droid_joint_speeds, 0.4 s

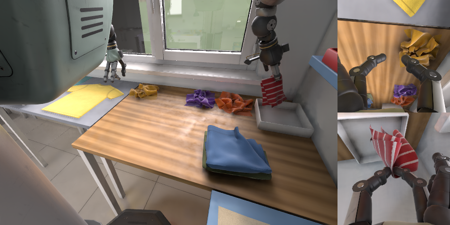R joints 103 69 -128 85 -69 -24 120, 496 -655 205, 8 -51 -86, 97 -17 20, 0, tips 0 -13 145, 23 78 145, 0 4 147, -23 84 143. L joints 93 6 -127 54 -56 27 -53, 659 94 162, -3 -10 -99, 96 -29 0, 28, tips 0 24 145, 23 -102 129, 0 -22 146, -23 -103 129. Torso joints 829. Base. Camera -160 -244 482, 81 8 -58, 6 -100 -5

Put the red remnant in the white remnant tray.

[-0.27, 0.00, 0.25, -0.24, 0.06, -0.09, 0.10, 1.00, 0.000, 0.000, 0.000, 0.000, 0.000, 0.000, 0.000, 0.000, 0.000, 0.000, 0.000, 0.000, 0.00, 0.00, 0.00, 0.00, 0.00, 0.00, 0.00, 0.78, 0.000, 0.000, 0.000, 0.000, 0.000, 0.000, 0.000, 0.000, 0.000, 0.000, 0.000, 0.000, 0.002, 0.000, 0.000, 0.000]
